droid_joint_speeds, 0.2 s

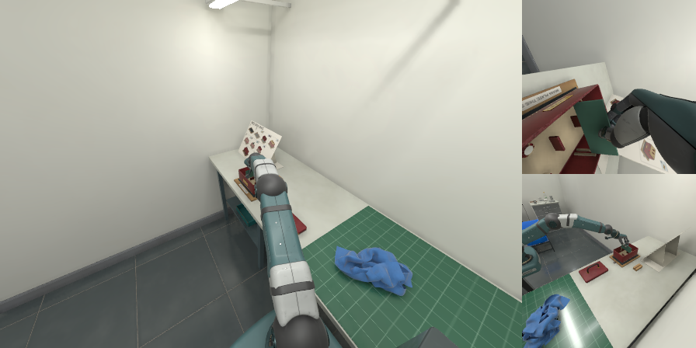R joints 24 59 52 15 -39, 809 -337 131, 19 -50 -85, 98 12 15, 0, tips 15 40 123, 24 52 125, 7 51 125. Torso joints 563. Base. Head -33 35. Camera 14 125 733, 69 -45 -57, -54 -84 0

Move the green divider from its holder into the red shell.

[-0.01, 0.05, 0.02, -0.06, -0.09, 1.00, 0.000, 0.000, 0.000, 0.000, 0.000, 0.000, 0.000, 0.000, 0.000, 0.000, 0.000, 0.000, 0.00, 0.00, 0.00]
